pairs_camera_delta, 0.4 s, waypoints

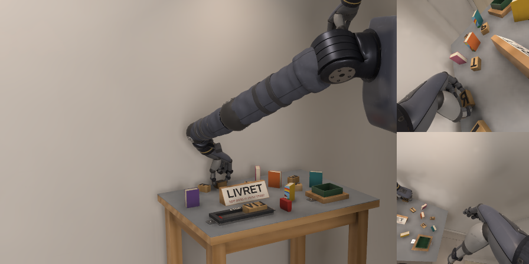R 436 -275 1504, 3 98 20, -15 -19 97, 96, tips 15 -12 123, 21 106 124, 4 106 125, -13 107 122, -28 104 102. L 81 177 1731, -5 95 31, -83 14 -54, 22, tips 15 -20 124, 16 -70 125, 7 -44 72, -10 -40 64, -21 -39 58. Camera 1340, -3 -98 -20

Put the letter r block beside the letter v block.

R: position x=+0 y=+0 z=+0 | L: position x=+1 y=-15 z=-4 grip=-16 thumb thumb_x=+2 thumb_y=-18 thumb_z=-4 index index_x=+2 index_y=+17 index_z=-4 middle middle_x=+0 middle_y=+0 middle_z=-5 ring ring_x=+0 ring_y=+0 ring_z=-4 little little_x=+1 little_y=-1 little_z=-3
